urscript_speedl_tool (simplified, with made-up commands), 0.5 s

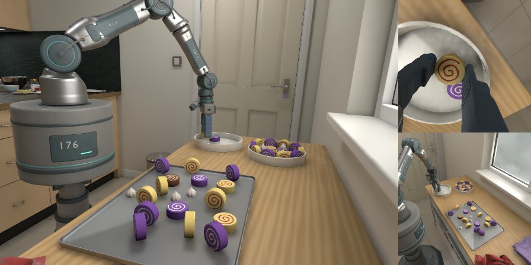R 37 290 1200, 0 100 0, -22 0 98, 49. Base. Camera 335, 1 23 97, 100 -3 0

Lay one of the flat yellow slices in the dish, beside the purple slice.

speedl(in_tool([-0.005, 0.004, 0.039, 0.00, 0.01, 0.00]), a=5)
rq_move(116)
set_base([0.000, 0.000, 0.000])
